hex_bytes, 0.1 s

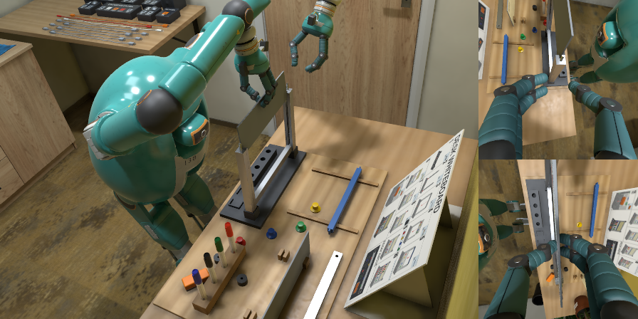R -31 647 979, 13 99 0, 87 -12 -47, 0, tips 0 -8 145, 12 7 146, -12 7 146. L 94 657 1153, -46 78 -42, -80 -16 58, 32, tips 0 25 145, 12 -24 146, -12 -24 147. Base. Camera 980, -9 65 75, 99 14 0

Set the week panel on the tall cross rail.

7FB7F885B8227FB801FED800800800800800800800800800800800800800800800BE8800800800800800800800800800800800800
